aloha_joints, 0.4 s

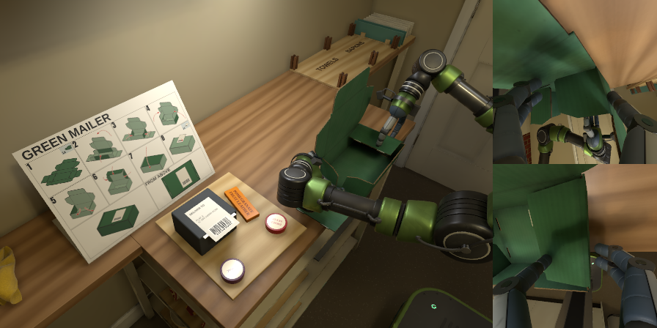R joints -3 13 99 51 -99 104, 546 -92 78, 8 17 -98, 3 -98 -17, 64, tips 0 -43 145, 12 37 146, -12 38 147. L joints 13 24 60 74 -79 139, 600 138 41, -23 -77 -60, 85 -46 27, 98, tips 0 58 146, 12 -57 147, -12 -57 147. Torso joints 662. Base. Camera 317 808 720, 49 -54 -68, -74 -68 1
[0.233, 0.425, 1.041, 1.295, -1.386, 2.424, 0.78, 0.000, 0.058, 0.146, 0.012, -0.057, 0.147, -0.012, -0.057, 0.147, -0.047, 0.219, 1.721, 0.882, -1.730, 1.816, 0.51, 0.000, -0.043, 0.145, 0.012, 0.037, 0.146, -0.012, 0.038, 0.147, 0.662, 0.000, 0.000, 0.000]

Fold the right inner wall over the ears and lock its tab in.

[0.236, 0.423, 1.012, 1.324, -1.382, 2.351, 0.79, 0.000, 0.057, 0.146, 0.012, -0.063, 0.147, -0.012, -0.058, 0.146, -0.081, 0.212, 1.716, 0.821, -1.702, 1.804, 0.40, 0.000, -0.036, 0.145, 0.012, 0.029, 0.146, -0.012, 0.031, 0.147, 0.661, 0.000, 0.000, 0.000]
